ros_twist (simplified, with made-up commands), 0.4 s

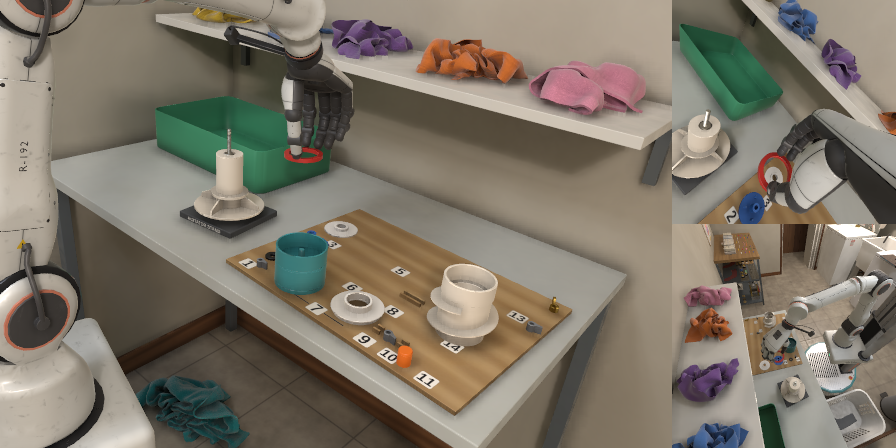R 610 231 209, 1 -1 -100, 81 58 0, 50, tips 21 30 177, 30 99 178, 5 102 178, -18 96 173, -39 99 155. Base. Camera 19 -666 572, 54 71 -44, 82 -57 8

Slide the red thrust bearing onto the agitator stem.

twist: {linear: {x: -0.114, y: 0.201, z: 0.073}, angular: {x: 0.00, y: 0.00, z: 0.00}}
gripper: {position: 0.035}
thumb: {thumb_x: 0.000, thumb_y: 0.000, thumb_z: 0.000}
index: {index_x: 0.000, index_y: 0.000, index_z: 0.000}
middle: {middle_x: 0.000, middle_y: 0.000, middle_z: 0.000}
ring: {ring_x: 0.000, ring_y: 0.000, ring_z: 0.000}
little: {little_x: 0.000, little_y: 0.000, little_z: 0.000}
cmd_vel: {linear: {x: 0.000, y: 0.000}, angular: {z: 0.000}}
